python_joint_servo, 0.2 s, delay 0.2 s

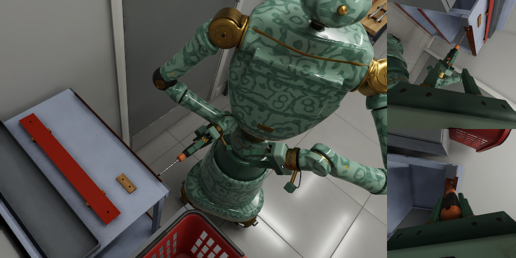R joints 16 38 -88 115 -15 -146 -130, 313 -232 909, 89 -45 1, 16 34 93, 33. L joints 57 37 -69 126 93 -61 97, 333 -34 1036, -4 -80 -60, 7 -60 80, 50. Torso joints 379. Base. Camera 870 -167 1838, -58 -7 -81, -31 94 14
right.servo_j([0.271, 0.669, -1.536, 2.000, -0.258, -2.542, -2.269])
right.gripper.move(0.033)
left.servo_j([1.003, 0.639, -1.207, 2.197, 1.615, -1.063, 1.688])
left.gripper.move(0.050)
torso.move(0.379)
base.move(0.000, 0.000, 0.000)

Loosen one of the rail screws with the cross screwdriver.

right.servo_j([0.205, 0.661, -1.478, 2.002, -0.361, -2.474, -2.019])
right.gripper.move(0.000)
left.servo_j([1.002, 0.640, -1.207, 2.198, 1.615, -1.063, 1.688])
